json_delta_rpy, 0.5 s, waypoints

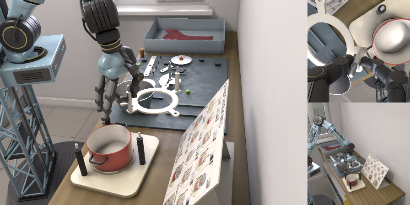R 470 -391 224, 14 8 -99, -85 -50 -17, 9, tips 0 -20 176, 30 108 170, 0 13 176, -30 95 177. Base. Camera 494 -1171 711, 6 83 -56, 99 -12 -7

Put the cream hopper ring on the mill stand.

{"arm": {"position": {"x": -79.5, "y": -97.2, "z": 15.8}, "rotation": {"roll": 1.0, "pitch": -1.4, "yaw": 21.2}, "grip": 0.00, "thumb": {"thumb_x": 0.0, "thumb_y": 33.5, "thumb_z": -18.8}, "index": {"index_x": 0.0, "index_y": 0.2, "index_z": 0.1}, "middle": {"middle_x": 0.0, "middle_y": -43.1, "middle_z": -26.1}, "ring": {"ring_x": 0.0, "ring_y": -0.4, "ring_z": 0.2}}, "base": {"forward": -0.1, "left": 0.0, "turn_left": 0.0}}
